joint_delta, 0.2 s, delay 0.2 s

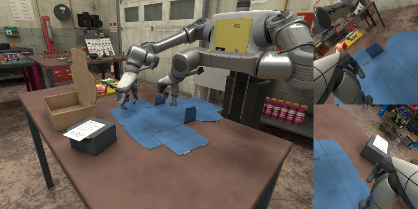R joints 60 36 -63 99 48 -69 46, 690 -49 71, -11 -3 -99, 89 45 -11, 28, tips 15 20 123, 17 81 123, 6 47 80, -11 43 72. L joints 60 50 -65 117 86 -52 -17, 546 40 88, -1 -5 -100, 0 100 -5, 28, tips 15 -20 122, 17 -81 123, 6 -47 80, -11 -44 72. Torso joints 701. Base. Camera 989 639 383, -50 -78 -38, -84 54 1

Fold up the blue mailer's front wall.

R525415478337484521509499t500500500i500500500m500500501r500501499 L463463471452453526470499t500500500m500500500r500500500 B500500500
